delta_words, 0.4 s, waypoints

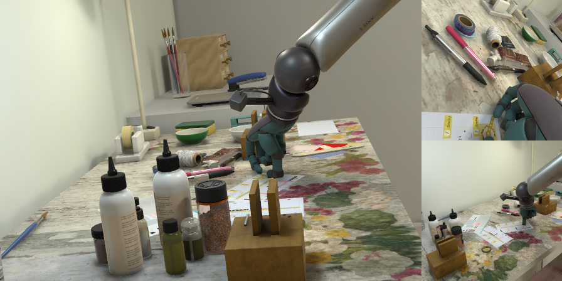R 70 304 1126, 0 100 2, -42 -2 91, 16, tips 17 25 106, 17 69 107, 6 43 74, -10 40 66, -22 39 60. Camera 300, -2 19 98, 99 12 0

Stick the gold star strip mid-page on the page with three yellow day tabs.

R left 1 up 1 away 3 tipnear 2 tipright 1 open 1t500499500i500501500m500500500r500500500l500500500
